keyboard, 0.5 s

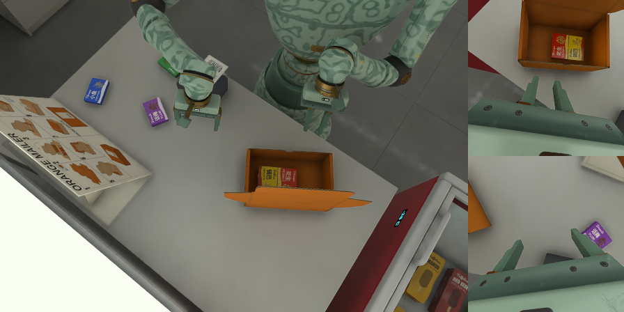R -94 866 385, -9 99 -13, -99 -8 13, 96. L 230 846 365, -11 86 -49, -98 -1 21, 30. Base. Camera 970, 1 95 32, 100 -1 0

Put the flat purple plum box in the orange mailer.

R> a87 f18 w58 k4 e37 l1 z3
